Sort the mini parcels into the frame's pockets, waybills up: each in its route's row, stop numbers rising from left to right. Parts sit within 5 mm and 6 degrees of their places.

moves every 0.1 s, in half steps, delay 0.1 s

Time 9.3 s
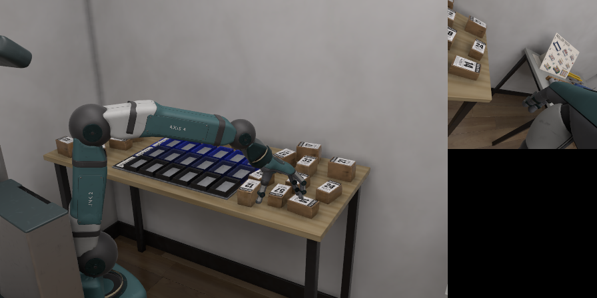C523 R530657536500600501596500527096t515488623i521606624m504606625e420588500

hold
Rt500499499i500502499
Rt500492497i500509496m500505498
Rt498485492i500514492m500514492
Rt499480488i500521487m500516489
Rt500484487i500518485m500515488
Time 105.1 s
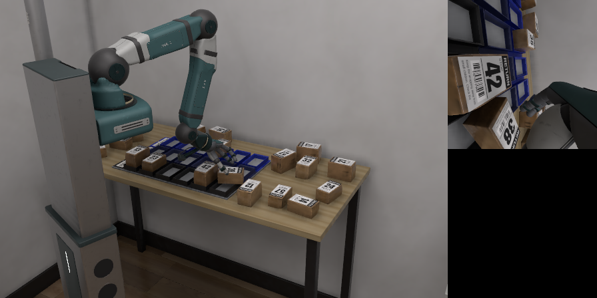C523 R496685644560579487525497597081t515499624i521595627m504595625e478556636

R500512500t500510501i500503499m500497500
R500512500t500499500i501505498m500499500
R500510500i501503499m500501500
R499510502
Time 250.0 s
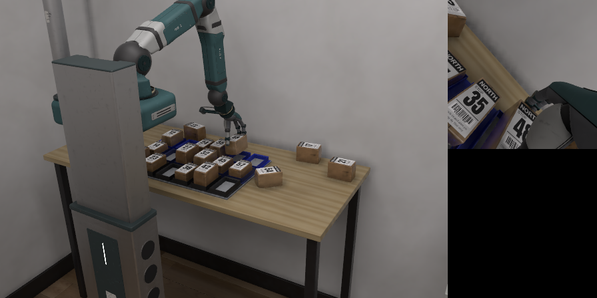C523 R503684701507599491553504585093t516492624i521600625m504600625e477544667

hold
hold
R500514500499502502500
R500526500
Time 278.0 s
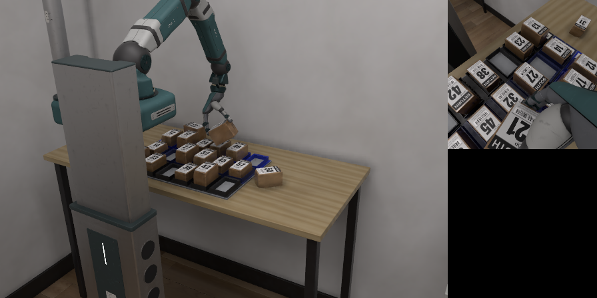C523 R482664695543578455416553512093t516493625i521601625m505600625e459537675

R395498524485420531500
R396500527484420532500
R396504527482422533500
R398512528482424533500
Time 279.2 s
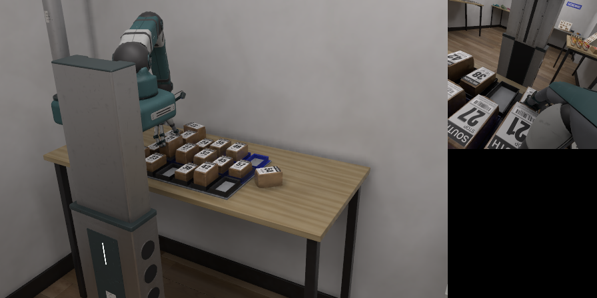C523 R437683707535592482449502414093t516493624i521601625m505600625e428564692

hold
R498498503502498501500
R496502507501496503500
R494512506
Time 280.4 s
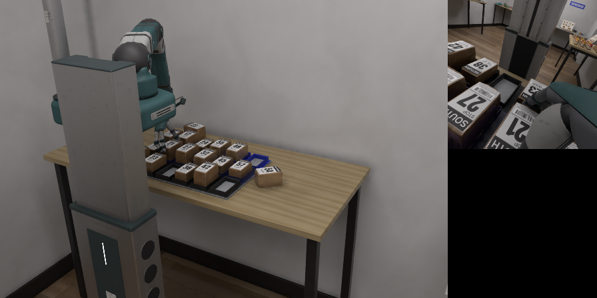C523 R436690709535592483451503413096t516490624i521604625m505603626e427570692

Rm500503500
R500500500t500499500
hold
R500496500t499500500
R497472501501500498500
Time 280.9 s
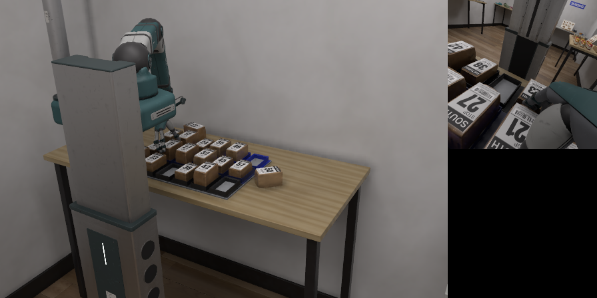C523 R436689709535592483451503413096t516487623i521606624m505607626e427569692

R490448506507502495500t500496498i500506497m500505497
R462444520528510483500t500491496i500508496m500507496
R430454535550522473500i500507496
R414472544563532473500i500506496
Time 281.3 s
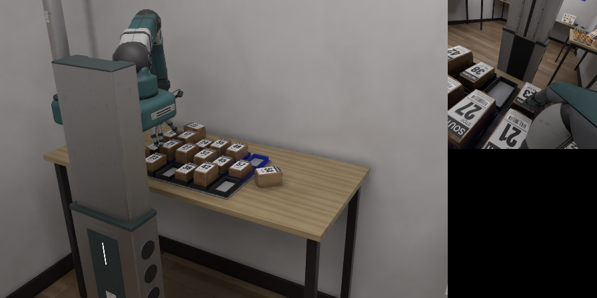C523 R431680712541591494448518417096t515481620i521608623m505612622e421554689

R413484546565538481500i500505497
R419494547564542492500
R420498549564544501500
R422500550563546510500t500501499i501504497
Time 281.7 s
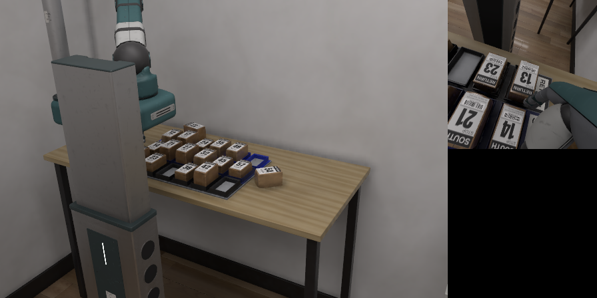C523 R412677722554582520433556452096t515479619i521610623m505614622e409542684

R420500549561546518500i501504497
R420502549559548526500i500504497
R418506548555548533500i500504497
R417512546551544540500i500504497
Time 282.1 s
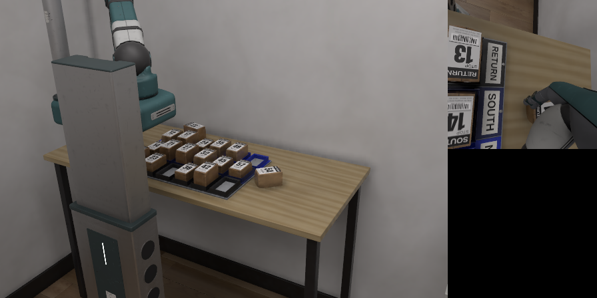C523 R396677733552578535417555502096t515480618i521610623m505614622e403540681

R417522546550542546500i500504497
R421540543545538550500i500504497
R429558538540532552500i501504497
R450566527529522539500i501504497
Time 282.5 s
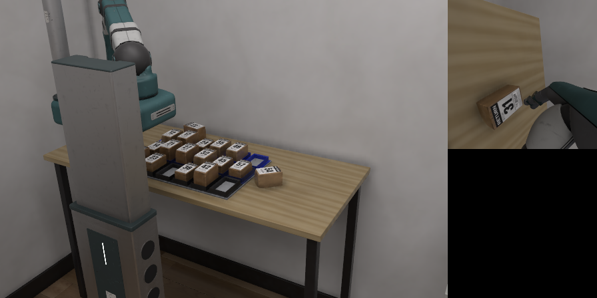C523 R380682743538580547411519541096t515480618i521610623m505614622e396552684

R473564512515510522500i500504497
R489542503507504508500i500504497
Ri500504497
R498502499502500501500i500504497
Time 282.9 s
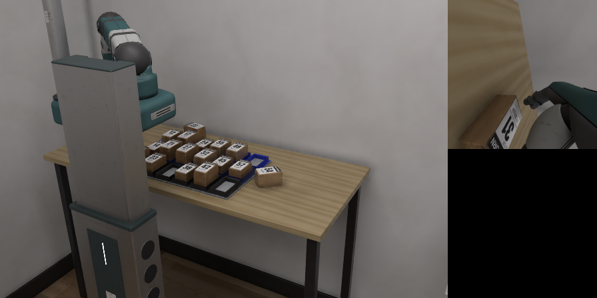C523 R375692747531580552413502549096t515480618i521610622m505614622e394563686

Ri500504497
R500502500i500503497
R500506500
R500510500t500504503i500493503m500494503
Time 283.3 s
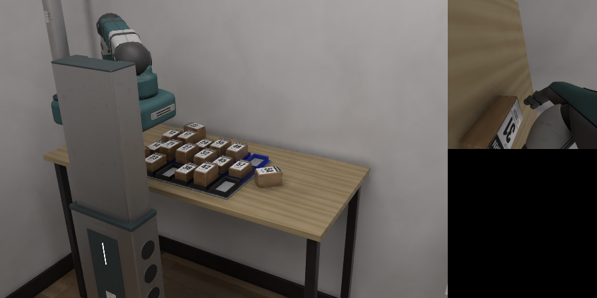C523 R375693747530579553413501549096t515480618i521611621m505614622e394563686

R500512500i500496503
R500510500t500505503i500495503m500494503
R501510498t500505502i500494502m500495501
R499512497t500505502i500494502m500495501
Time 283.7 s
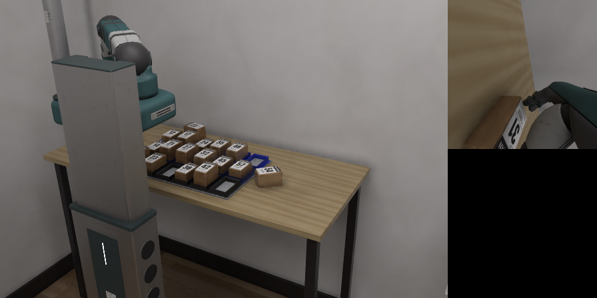C523 R374695747530579553413501549096t515485622i521607624m505607625e394566686

R498512499t500505502m500496500
R500512500i501503499m499495500
R502512501t500499500m499495500
R500514500m500494500
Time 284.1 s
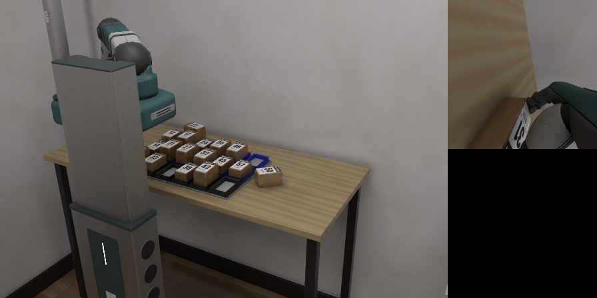C523 R374697746530579553413501549096t514488623i521605624m504601625e394568686

R500512500m500495500
Rt502507502i500497501m500499500
Rt503511503i500496501
Rt504509503
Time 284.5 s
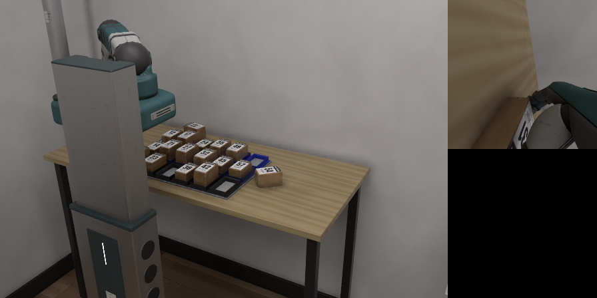C523 R374699746531579553413502548096t513487623i521606624m504599625e394569686

Rm500497500
Rm500497501
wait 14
Rt504506502i499497501
hold
hold
hold
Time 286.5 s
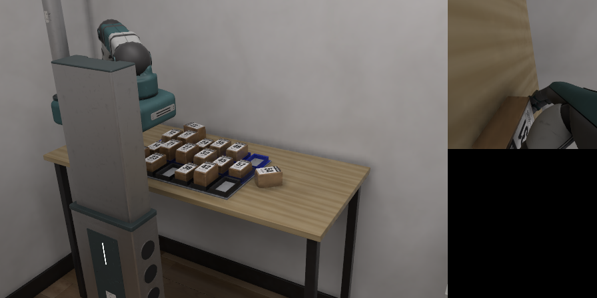C523 R375698746531579552413502548096t514488623i521605624m504600625e394569686

R496508503485514510500
R497508505470530520500
R498506508466540529500
R499504506467546530500t507507502
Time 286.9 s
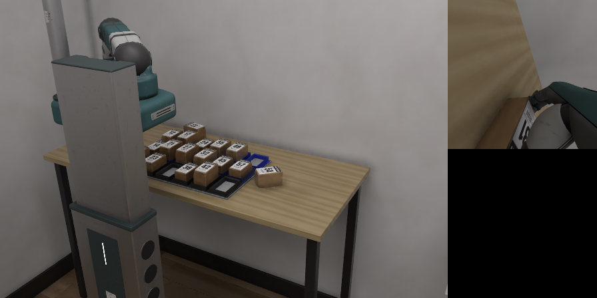C523 R375699747529590534422502562096t512488623i521604624m503600625e395567687

R499502506468550533500
R501502507473552533500
R503502506477554533500
R506502506481554535500t501506502m500496500
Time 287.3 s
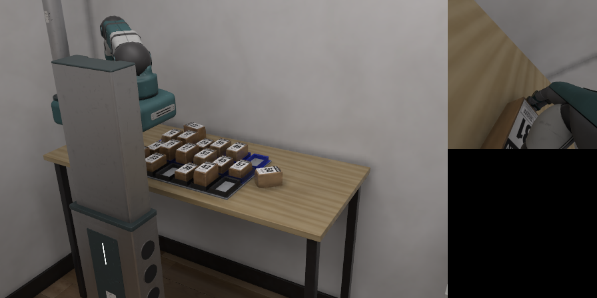C523 R374699747514599507448502585096t517489623i521604624m503600625e397566687

R506502506485556535500t499507502i500497501m500495500
R507502504487556536500t498513503i500492503m501490500
R508502502491554536500
R510504499495554538500t500515503i499491502m501489500
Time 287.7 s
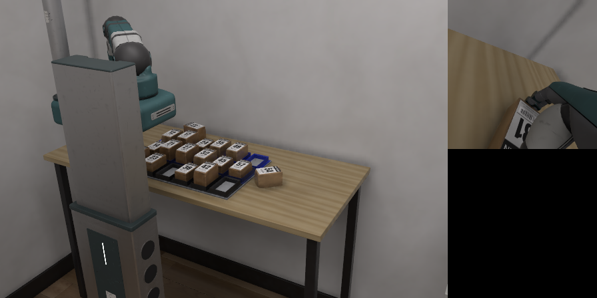C523 R374699748489599497483501599096t516489623i522604625m503600625e399566688

R511504497497552539500t500517504i499490503
R508504498500546537500
R505500498501528523500t500519504
R501496498500512509500t500521504i498489502
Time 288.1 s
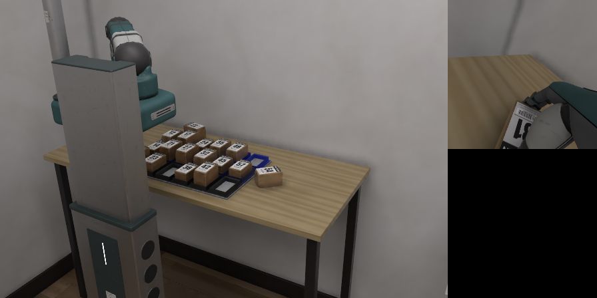C523 R375699748467594503513501599096t515488623i522603625m503599625e401567688

R500492500
R501484498
R501460498500500500500i499492502m501488500
R503434495499496497500
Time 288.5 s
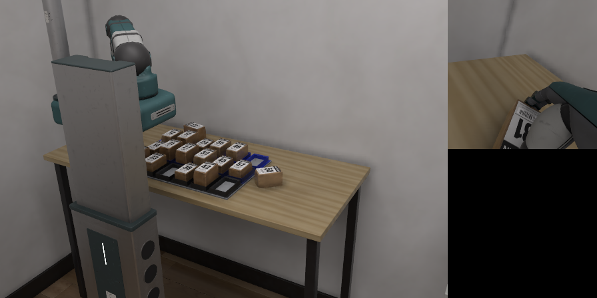C523 R375695748466594503514502599095t515490624i521601625m504600625e401563688

R511404483493484484500
R524390470487470470500
R534402455481454460500
R544426442474440451500
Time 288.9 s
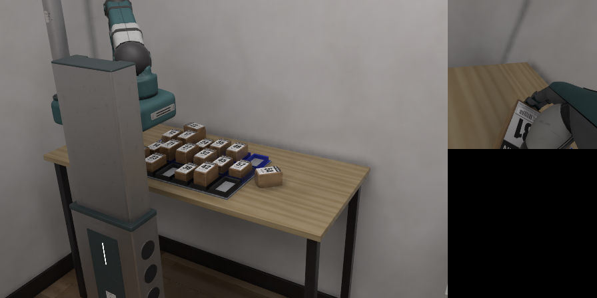C523 R380675742484598492496508600095t515491624i521602625m504600625e404542682

R549454436470430451500t498518503i500490502
R550474434468426455500
R551488432467424461500
R552496431464424466500
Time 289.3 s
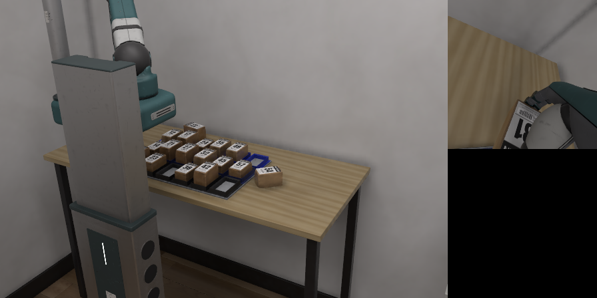C523 R392669728525593474455535582095t514491624i521601625m504600625e406532678

R555502430463422472500
R555502430462420479500
R559502427458420486500
R561502424456420492500
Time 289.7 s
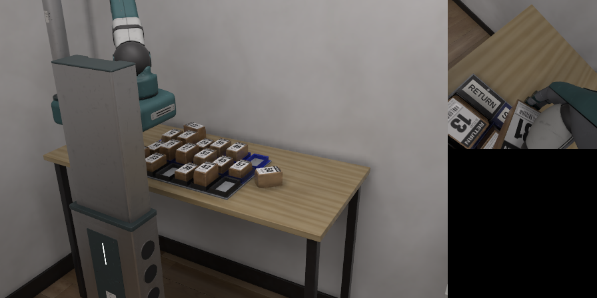C523 R404668713554580474428560536094t514491624i521601625m504600625e408532678

R561502422455422498500
R562500420453422506500
R564502417451424514500
R568504414449428522500
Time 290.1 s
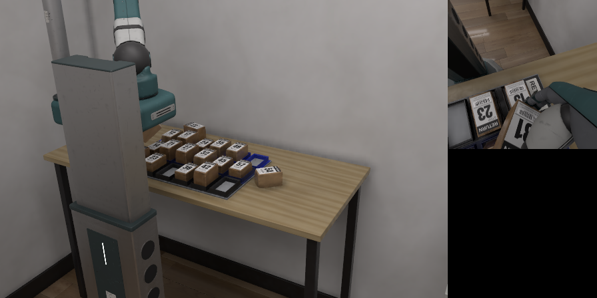C523 R418668697564575483424559474094t514491624i521601625m504600625e413533680

R569512413450434529500t500518503i499493502
R569522413449440538500
R567548416451448544500
R558570425459460546500
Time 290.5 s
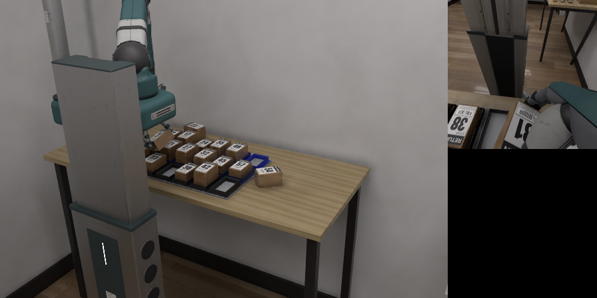C523 R432674680551584481435523428095t514491624i521602625m504600625e423541685

R538578448473476533500
R517568473486488517500
R503540490494496506500
R497514496
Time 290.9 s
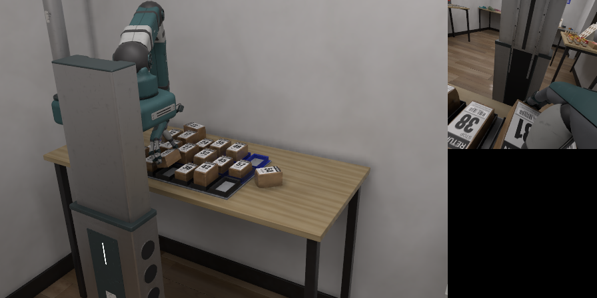C523 R437687673539588474442502419095t514491624i521602625m504600625e430556690

hold
hold
R500506500498506495500
R502514501496510491500
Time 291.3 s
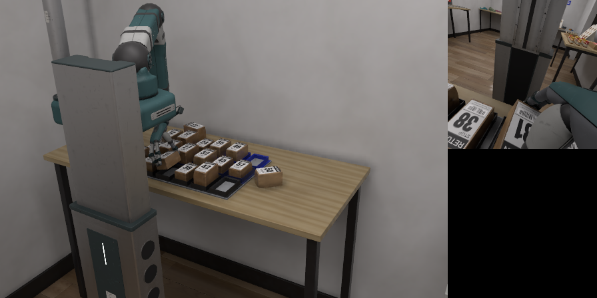C523 R437688672540588473441503420095t514491624i521602625m504600625e429557690

R502520501497508494500
R500526500
R500528500
R501528498
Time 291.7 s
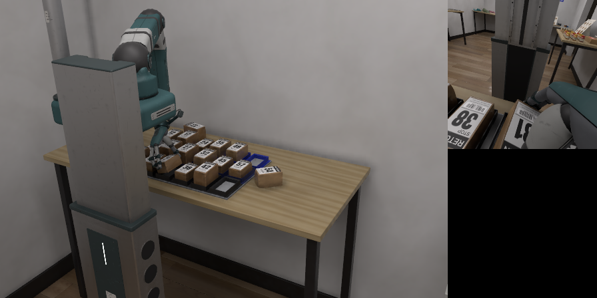C523 R437693672542586470438503422095t514491624i521602625m504600625e429563691

R504520497
R506512497500502500500
R508508498501504498500
R508510498501504498500t498513503i499494502m500491501
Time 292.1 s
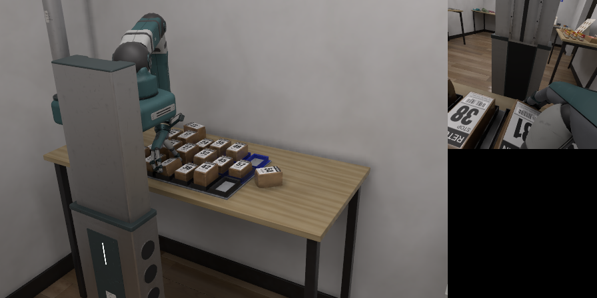C523 R438695672541586470437503422095t516491624i522602625m504600625e431565692

Rt500504501i499498501m500497501
Rt501499500i499500500m500501500
R499502502t500498500i499501500m500503500
Rt501497499i499503499m500505500
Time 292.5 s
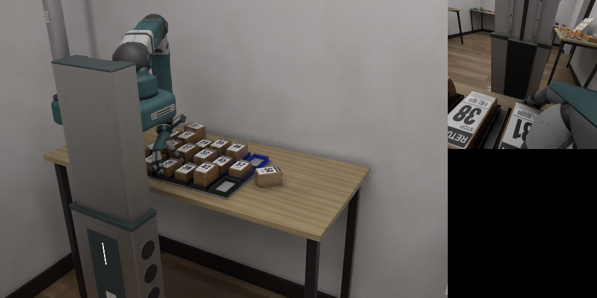C523 R439696671541586469436503423096t516486623i523605625m504601625e432566692

Rt500499500i498504498m500508500
Rm500507500
R500498500500500500500t499501500i499500500m500502500
hold
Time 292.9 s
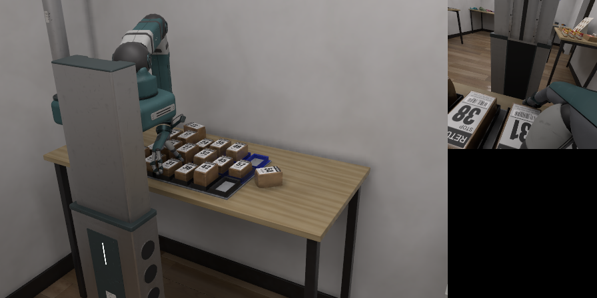C523 R439696671541586470436504423096t516486622i521606624m504609625e432566692

R500494500m500498500
R501470498t500501500
R500438500501502498500t500505502i500494502m500493501
R503406515506510490500t500512502i500488501m500488500
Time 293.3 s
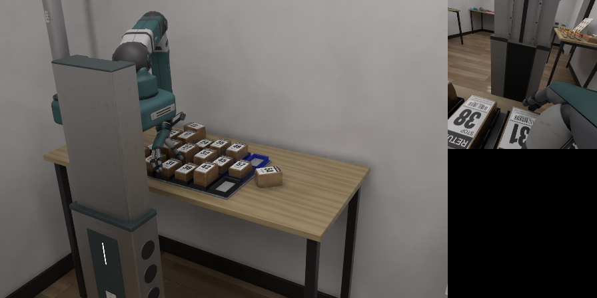C523 R439690671542586470436504423096t515488623i521605624m504605625e432559691

R506394535510524478500i500489501m500488500
R512420566518546460500t500506501i500496500m500496500
R515454593527568447500m500499500
R520480609532582442500t500505500i500496500m500498500
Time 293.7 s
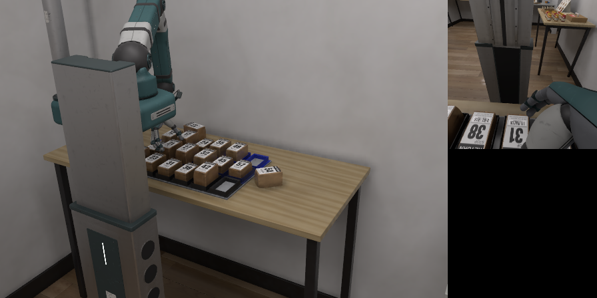C523 R441673684553578466421532448083t515498625i521596626m505596625e432544686

R521490610532586447500t500502500i500498500m500498500
R523498607532590454500t500503500i500498500m500498500
R523500607532592458500t500499500i500501500m499500500
R526502606534594464500
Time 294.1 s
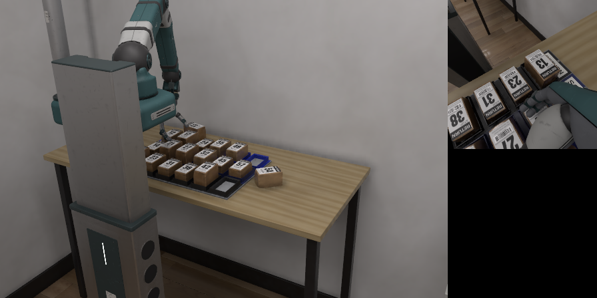C523 R445672705551568448424565511077t515501625i521593626m504594625e436544685

R529500608535596469500
R530500606535598474500
R531498604536600481500
R531500602537600486500
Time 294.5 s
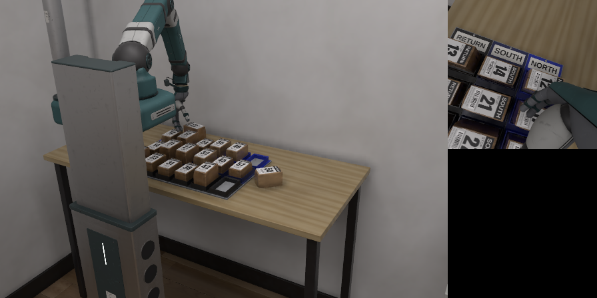C523 R450671727523575438467566567078t515500625i521593626m504594625e440546685

R531500602539600492500
R530502599540600497500
R531508597542598503500
R529524596544596508500
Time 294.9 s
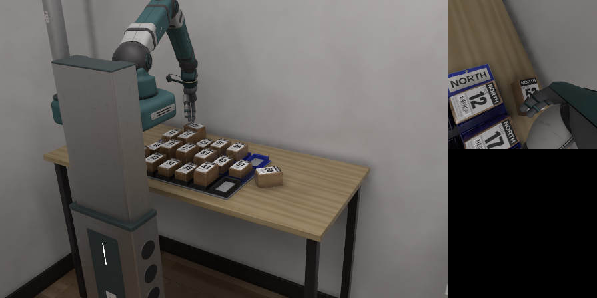C523 R455672748486589457526545586078t515500625i521593626m504594625e444548686

R527538592543590513500
R520552566534568512500
R513558539522542510500
R506542517511518504500
